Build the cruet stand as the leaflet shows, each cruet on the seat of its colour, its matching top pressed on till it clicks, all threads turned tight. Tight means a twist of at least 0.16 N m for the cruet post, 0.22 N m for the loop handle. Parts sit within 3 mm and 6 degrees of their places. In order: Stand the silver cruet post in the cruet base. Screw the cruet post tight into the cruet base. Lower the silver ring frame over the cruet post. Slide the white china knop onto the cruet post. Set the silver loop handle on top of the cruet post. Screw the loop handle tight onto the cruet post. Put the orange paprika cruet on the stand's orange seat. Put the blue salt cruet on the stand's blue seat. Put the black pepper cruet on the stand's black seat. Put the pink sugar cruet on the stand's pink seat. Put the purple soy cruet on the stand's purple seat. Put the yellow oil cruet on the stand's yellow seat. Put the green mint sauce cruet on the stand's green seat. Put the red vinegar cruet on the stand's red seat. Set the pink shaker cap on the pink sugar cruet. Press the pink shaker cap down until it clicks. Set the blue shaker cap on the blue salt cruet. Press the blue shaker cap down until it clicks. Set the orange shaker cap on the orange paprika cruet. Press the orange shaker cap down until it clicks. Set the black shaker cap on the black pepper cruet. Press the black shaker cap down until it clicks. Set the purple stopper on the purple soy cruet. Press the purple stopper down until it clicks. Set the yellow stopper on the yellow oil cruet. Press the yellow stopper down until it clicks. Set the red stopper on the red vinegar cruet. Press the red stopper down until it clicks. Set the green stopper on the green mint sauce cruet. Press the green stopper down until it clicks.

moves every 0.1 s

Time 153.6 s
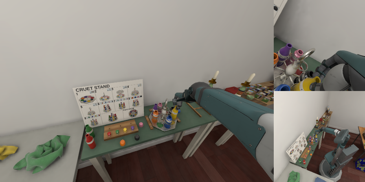C534 R563607355503600504508496600010t516534624i524560625m507560625e552542237

R500520499
R500518499
R500514500
R500510500
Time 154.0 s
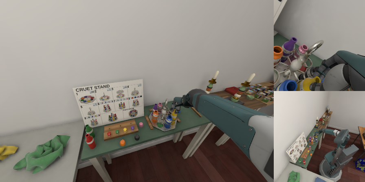C534 R563615355503600504508496600010t516534624i524560625m507560625e552542238

R500506500
hold
R500501500t500515495m499492497
hold
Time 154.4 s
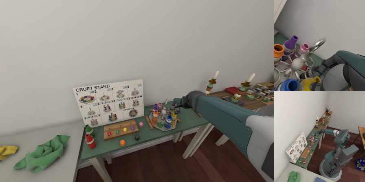C534 R563617355503600504508495600010t516534624i523560625m507560625e552542239

hold
Rt500508498i499496499m500496498
Rt501500500i500501500m501500500
Rt501498500i500502500m501502500
Rt501496500i500504500m500504500
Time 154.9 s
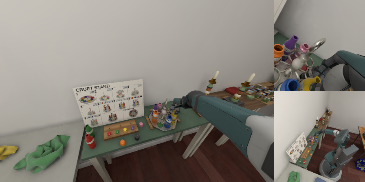C534 R563616355503600504508496600014t516533624i524561626m507561625e552542239

Rt500492500i500507500m500507500
Ri500508500m499508500
Rt499495500i500504500m500505500
Rm500501500
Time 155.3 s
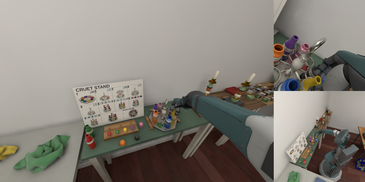C534 R563617355503600504508496600028t516525624i524569625m506569625e552542239

Rt499500500
hold
R500495500
R500487500
R499478499
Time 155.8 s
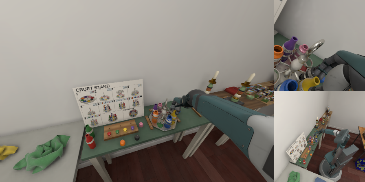C534 R563614355503600504508496600028t515525624i524568625m507568625e552542238

R497471497500499500500
R491469493500498500500
R483469489500496500500
R474473485499494500500
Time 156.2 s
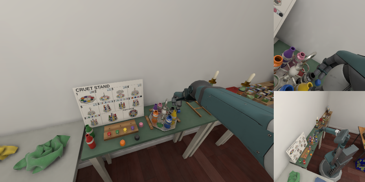C534 R559602352503600504505495600028t515525624i524568625m507568625e551542233

R464478481499491500500
R456483480500489500500
R452489481500488500500
R449495483499487500500
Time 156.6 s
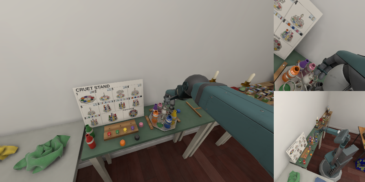C534 R542594344503600505490496599028t515525624i524568625m507568625e552543225

R447498485499486500500
R446500487499486500500
R445502488499486500500
R444503489499486500500
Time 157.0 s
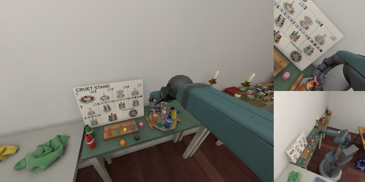C534 R521594339503600504470497595028t515525624i524568625m507568625e554543224

R444504490499487501500
R444505492499487501500
R444506493500487500500
R444507493500487500500
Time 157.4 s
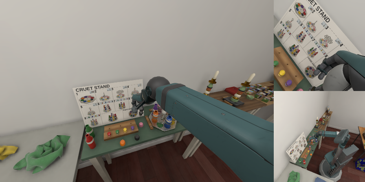C534 R499595336503600504452498588028t515525624i524568625m507568625e553542230

R444507493500488500500
R444507494499489501500
R444507495499490501500
R444508495500490500500
